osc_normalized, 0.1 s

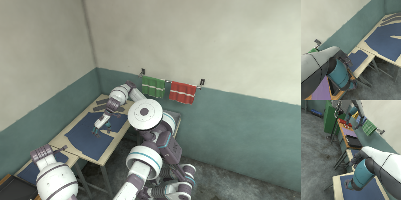R 469 87 1134, 0 0 -100, 63 78 0, 56, tips 22 20 153, 30 95 155, 6 97 154. L 586 440 1180, -1 1 -100, -93 36 1, 55, tips 22 -20 153, 30 -95 155, 6 -97 154. Base. Camera -160 778 2093, 28 -76 -59, -94 -35 1

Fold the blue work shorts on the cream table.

[-0.020, 0.035, -0.058, 0.003, -0.003, 0.104, 0.09, 0.001, 0.016, -0.001, 0.000, -0.015, -0.002, 0.000, 0.000, 0.000, 0.077, -0.051, -0.073, 0.001, 0.001, -0.042, 0.09, 0.001, -0.015, -0.001, 0.000, 0.015, -0.002, 0.000, 0.000, 0.000, 0.000, 0.000, 0.000]
